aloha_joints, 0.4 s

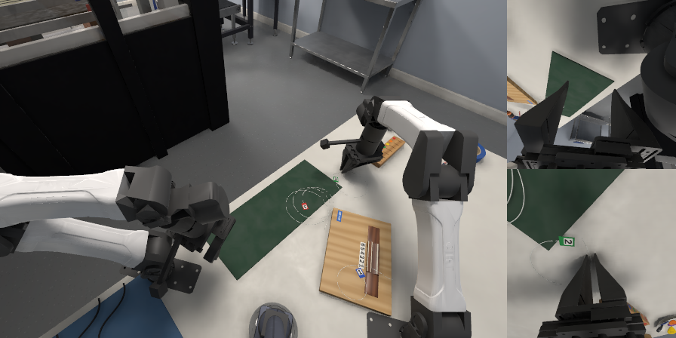R joints 15 51 56 72 89 80, 506 -135 12, 1 1 -100, 91 41 1, 11. L joints 69 -47 142 69 104 49, 110 194 79, 32 -16 -93, 30 95 -6, 75. Camera -85 20 642, 63 16 -76, 25 -97 0
[1.196, -0.822, 2.474, 1.209, 1.810, 0.863, 1.00, 0.259, 0.896, 0.970, 1.265, 1.559, 1.402, 0.14]

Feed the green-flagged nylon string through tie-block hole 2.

[1.196, -0.822, 2.474, 1.209, 1.810, 0.863, 1.00, 0.259, 0.893, 0.977, 1.270, 1.562, 1.403, 0.00]
